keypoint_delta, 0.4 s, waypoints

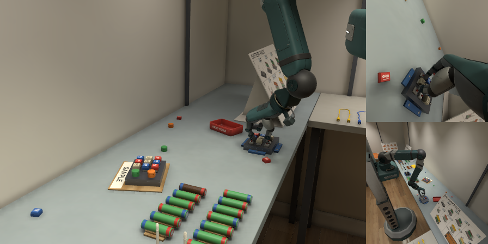R 241 383 1010, 17 92 34, -87 -2 49, 10, tips 15 29 124, 15 65 126, 7 44 72. Base. Camera 426, 0 31 95, 100 -1 0

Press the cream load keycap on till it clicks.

R501492500501502497494501503t500499500i500501500m500500502 B500500500
